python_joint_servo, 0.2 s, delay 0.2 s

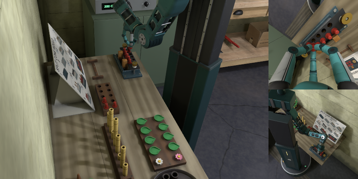R joints 102 20 86 -41 -103 -100, -68 -387 949, 0 0 -100, 97 -23 0, 8, tips 0 -12 152, 11 6 152, -12 7 152. Torso joints 811. Base. Camera 910 544 1741, -57 -51 -64, -70 71 6
arm.servo_j([1.787, 0.356, 1.500, -0.715, -1.802, -1.746])
arm.gripper.move(0.008)
arm.move_thumb(0.000, -0.012, 0.152)
arm.move_index(0.011, 0.006, 0.152)
arm.move_middle(-0.012, 0.007, 0.152)
torso.move(0.811)
base.move(0.000, 0.000, 0.000)

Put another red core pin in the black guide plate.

arm.servo_j([1.789, 0.342, 1.400, -0.701, -1.716, -1.674])
arm.gripper.move(0.000)
arm.move_thumb(0.000, -0.005, 0.149)
arm.move_index(0.001, 0.001, 0.147)
arm.move_middle(-0.002, 0.000, 0.146)
